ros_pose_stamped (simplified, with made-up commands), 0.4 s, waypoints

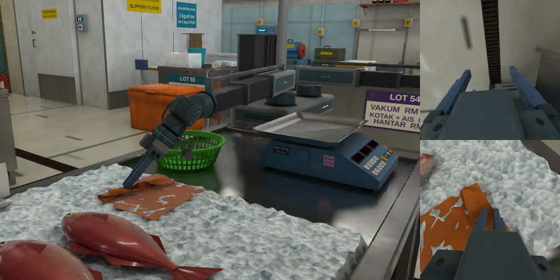R 88 -1137 807, -36 -55 -76, -78 62 -8, 12. L 793 170 750, 0 0 -100, 0 -100 0, 80. Camera 776 -1746 1168, -56 79 -26, 81 58 1
right_pose: {position: {x: 0.0876, y: -1.1368, z: 0.8071}, orientation: {x: 0.394, y: -0.850, z: 0.185, w: 0.295}}
right_gripper: {position: 0.0117}
left_pose: {position: {x: 0.7928, y: 0.1696, z: 0.7502}, orientation: {x: -1.000, y: 0.000, z: 0.001, w: 0.001}}
left_gripper: {position: 0.0800}

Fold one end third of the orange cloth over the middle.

right_pose: {position: {x: 0.0875, y: -1.1361, z: 0.8060}, orientation: {x: 0.395, y: -0.853, z: 0.181, w: 0.289}}
right_gripper: {position: 0.0115}
left_pose: {position: {x: 0.7927, y: 0.1697, z: 0.7505}, orientation: {x: -1.000, y: 0.000, z: 0.001, w: 0.000}}
